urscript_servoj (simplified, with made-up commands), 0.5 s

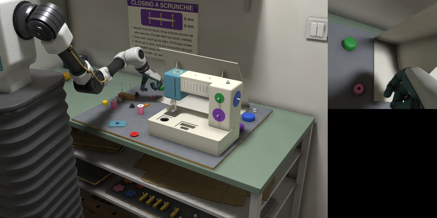R joints 30 2 66 -17 -71 48, 584 -293 868, -2 14 -99, 71 -70 -11, 19, tips 17 23 106, 17 71 107, 6 44 74, -10 40 66, -21 39 59. Torso joints 431. Base. Camera -993 -963 1570, 85 32 -42, 35 -94 -2
servoj([0.5243, 0.0326, 1.1543, -0.3016, -1.2460, 0.8343])
rq_move(205)
set_thumb([0.017, 0.023, 0.106])
set_index([0.017, 0.071, 0.107])
set_middle([0.006, 0.044, 0.074])
set_ring([-0.010, 0.040, 0.066])
set_little([-0.021, 0.039, 0.059])
set_torso([0.431])
set_base([0.000, 0.000, 0.0000])

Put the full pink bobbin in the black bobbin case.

servoj([0.6802, -0.0203, 0.8426, -0.4363, -1.0038, 0.7436])
rq_move(204)
set_middle([0.007, 0.044, 0.074])
set_ring([-0.011, 0.040, 0.066])
set_base([0.000, 0.000, 0.0002])
